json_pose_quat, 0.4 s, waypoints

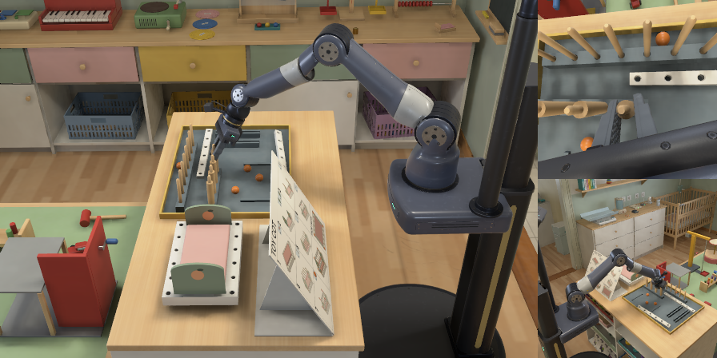R 708 -181 97, 48 12 -87, 24 -97 -1, 19. Base. Camera 512 1504 1196, 1 -81 -58, -100 0 -2
{"arm": {"position": [0.708, -0.181, 0.097], "rotation": [0.034, -0.959, -0.116, -0.255], "gripper": 0.019}, "base": [0.000, 0.000, 0.000]}

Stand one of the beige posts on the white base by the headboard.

{"arm": {"position": [0.709, -0.173, 0.187], "rotation": [0.034, -0.959, -0.116, -0.257], "gripper": 0.000}}
